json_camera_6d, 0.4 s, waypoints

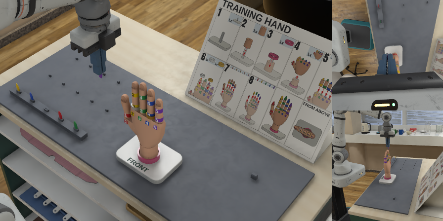R -155 -99 1224, -1 73 68, 64 -52 57, 2. Camera 1906, 0 -73 -68
{"arm": {"position": [-0.155, -0.099, 1.224], "rotation": [-0.767, -0.443, 0.464, 0.641, -0.519, 0.565], "gripper": 0.002}}

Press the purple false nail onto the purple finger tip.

{"arm": {"position": [-0.053, -0.085, 1.148], "rotation": [-0.767, -0.438, 0.468, 0.641, -0.513, 0.570], "gripper": 0.000}}
